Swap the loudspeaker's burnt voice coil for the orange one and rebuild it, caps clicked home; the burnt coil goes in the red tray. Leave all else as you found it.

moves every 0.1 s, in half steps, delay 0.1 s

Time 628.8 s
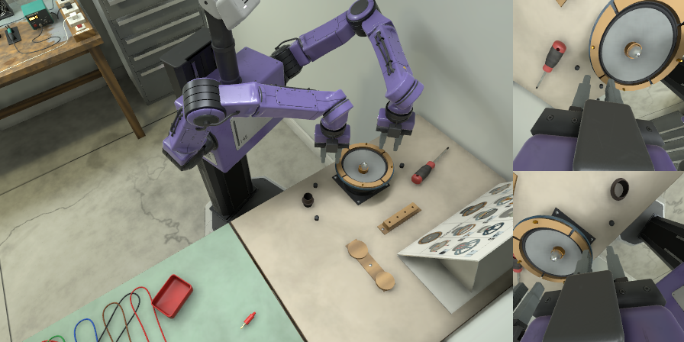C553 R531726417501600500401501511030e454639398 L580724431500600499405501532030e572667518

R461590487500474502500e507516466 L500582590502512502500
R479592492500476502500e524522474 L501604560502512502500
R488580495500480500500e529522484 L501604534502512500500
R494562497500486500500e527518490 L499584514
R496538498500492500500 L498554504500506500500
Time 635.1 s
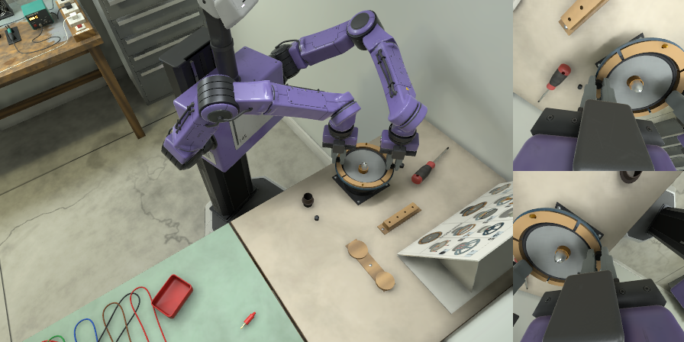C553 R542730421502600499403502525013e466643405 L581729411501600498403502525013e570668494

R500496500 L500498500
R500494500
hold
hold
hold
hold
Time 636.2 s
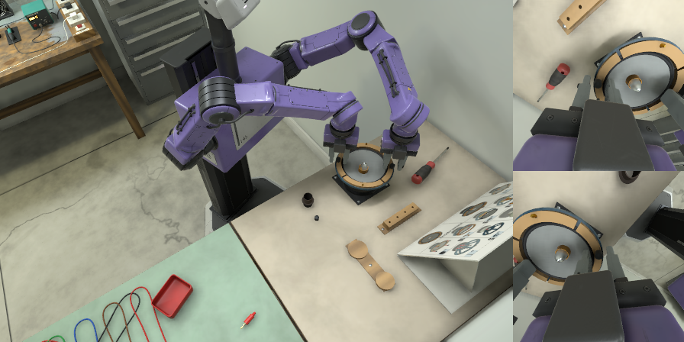C553 R542729421501600500403501525030e465643405 L581729411500600500403500525030e569667494

R496466496500494500500 L502474502500498500500
R488452479500486500500 L511464513500490500500
R472458451500474500500 L524470528500480500500e502492526
R460474428500464500500 L539486541500472500500e509498537
R455490416500460500500e450502427 L546500546500468500500e511502541
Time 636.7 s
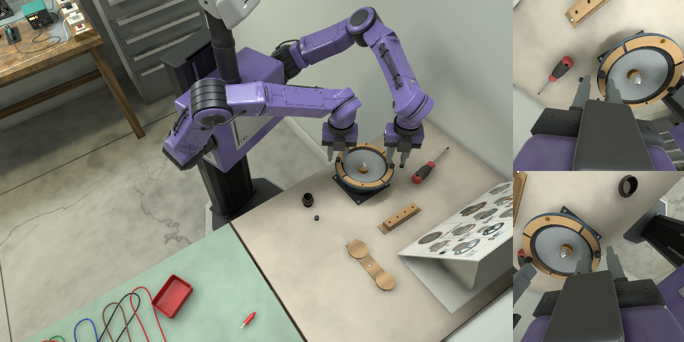C553 R538721414501600500401501511030e459641399 L584724415500600499401500515030e569665498

R453504414500458502500e450508427 L548512548500466500500
R451514413498458502500e452514430 L544524546500466500500
R453526416498458502500e456520434 L539534541500466500500
R457538420498458500500e459526434 L533546535502466500500
R460554428500458500500e469532437 L526556526502466500500
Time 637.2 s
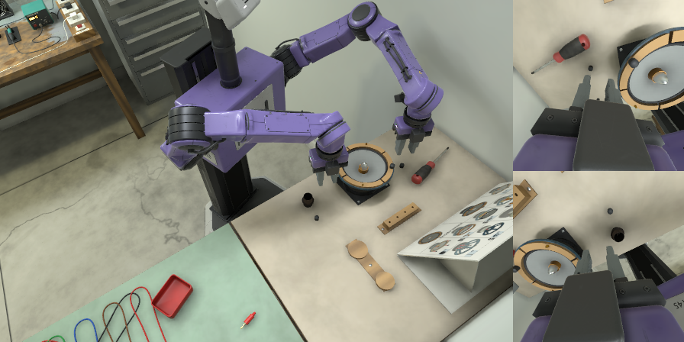C553 R528725395501600500402501478030e448645383 L594729425500600499401500488030e572667506

R467566439500458500500e479536442 L520564520500466500500
R474578452500460502500e493540447 L513566515500466500500
R483586466498460502500e504542454 L509566511500466500500
R490582481498464500500 L505560506500470500500
R495568490500472500500 L502550502500478500500
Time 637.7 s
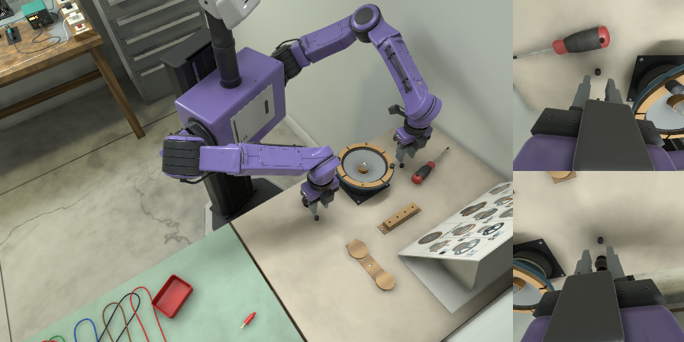C553 R522742384500600500414500449030e446654371 L597744428500600500407500463030e574670507

R496546496500482500500 L500532502500486500500
hold
L500504500
R500500502 L500500500
hold
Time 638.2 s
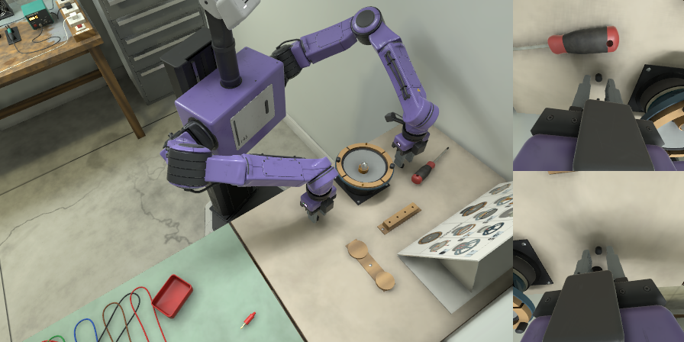C553 R522748384500600500419500442030e448656369 L597748428500600500410500457030e574671506

hold
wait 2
R498512502 L500512498
R498524504 L500524498
R498530504 L500530498
R500526502 L500526498
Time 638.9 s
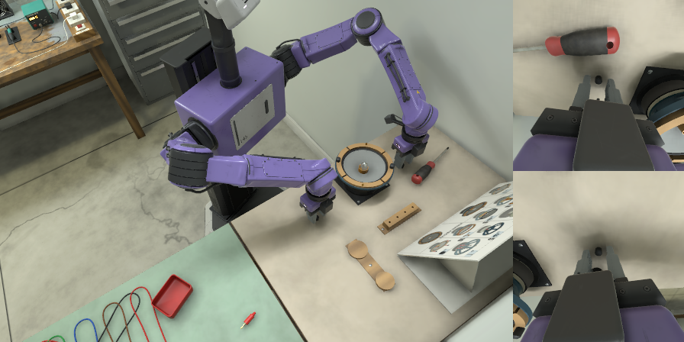C553 R522751384500600500419500442030e449657369 L597751428500600500410500457030e575672505

R500516500 L500516500
hold
hold
R500500500500500500470 L498500500500500500470
hold
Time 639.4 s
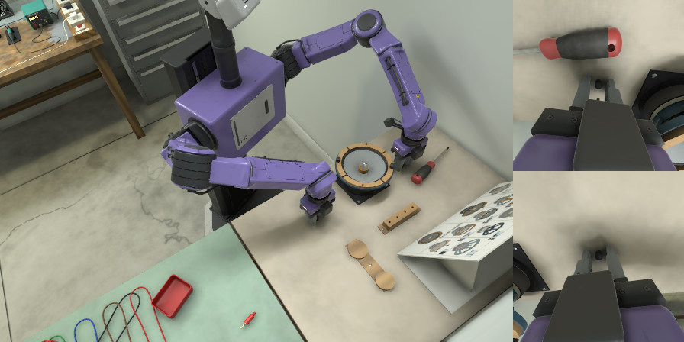C553 R522753384500600500419500442021e450657369 L597753428500600500410500457013e575673505

hold
L500500500
R500496500 L500496500
R500482500e492498499 L500478500
R500462500e486492501 L500454500500498500500
R500438502500490500500e478486504 L498432500500486500500
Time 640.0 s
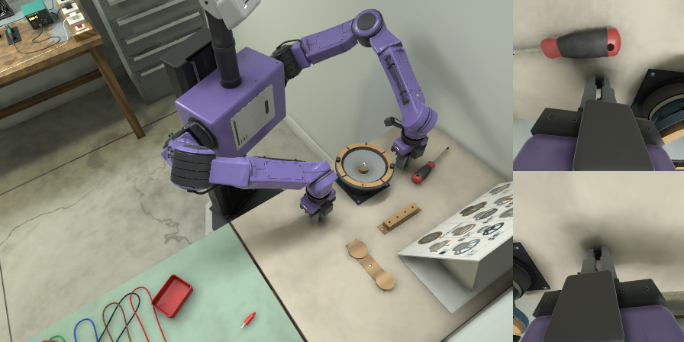C553 R522751384500600500419500442013e449657369 L597750428500600500410500457013e574672506

R504420502500480500500e477482506 L494422501500472500500
R514412505500470500500e485486509 L488420503500462500500
R525410508500466500500e499488510 L479422506500458500500
R541420516500464502500e519494514 L469428509500456500500
R556428521500462500500 L457434512500456502500
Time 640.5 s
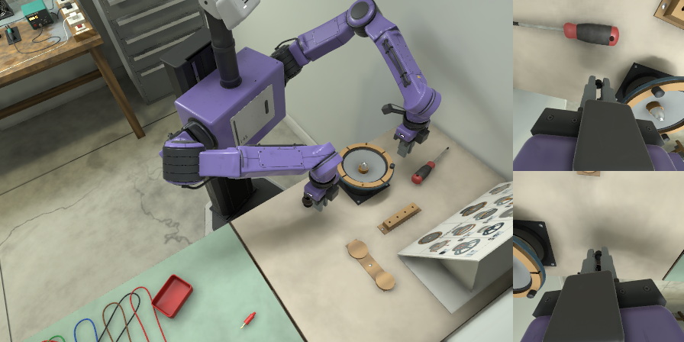C553 R526732386500600500433500426013e446654371 L594732429500600499425500434013e569662508

R570446526500462500500 L444446515502458502500e470460522
R580460529500462500500 L434456516502458502500e470460522
R586476531500464500500 L428470518502458500500e468462523
R590486532500464498500 L424482518500456500500e466462523
R588498532500464498500 L422494519500456502500e466466521
